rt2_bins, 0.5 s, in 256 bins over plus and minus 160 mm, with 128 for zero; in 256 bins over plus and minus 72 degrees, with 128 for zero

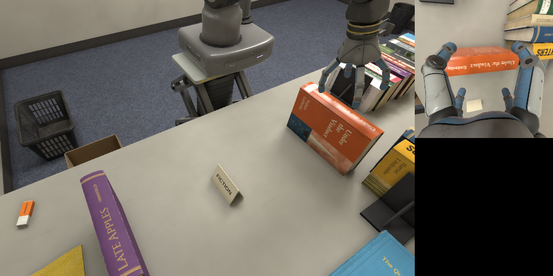R 464 85 219, 21 14 -97, 71 -70 5, 116, tips 0 -65 123, 65 0 123, 0 65 123, -65 0 123. Camera 701 -469 579, -56 35 -75, 51 86 2

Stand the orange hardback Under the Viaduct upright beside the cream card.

0 131 124 102 128 128 128 42 128 132 129 124 128 128 128 124 128 132 128 128
